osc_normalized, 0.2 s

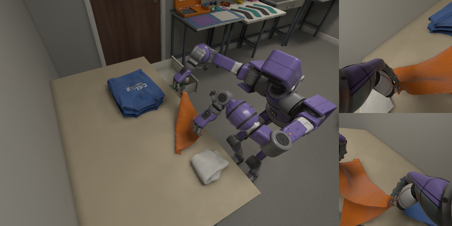R 554 -310 961, -1 0 -100, 100 0 -1, 0, tips 15 41 123, 22 55 126, 4 56 125, -12 49 122. L 590 -55 894, -1 0 -100, -100 0 1, 0, tips 16 -43 122, 21 -59 125, 4 -56 124, -13 -54 122. Base. Camera 1046 420 1697, -34 -59 -73, -88 48 2

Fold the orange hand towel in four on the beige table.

[-0.006, 0.038, 0.069, 0.000, 0.012, 0.000, 1.00, 0.000, 0.000, 0.000, 0.000, 0.000, 0.000, 0.000, 0.000, 0.000, 0.000, 0.000, 0.000, -0.022, 0.073, 0.120, 0.002, 0.005, -0.001, 1.00, 0.000, 0.000, 0.000, 0.000, 0.000, 0.000, 0.000, 0.000, 0.000, 0.000, 0.000, 0.000, 0.000, 0.000, 0.000]
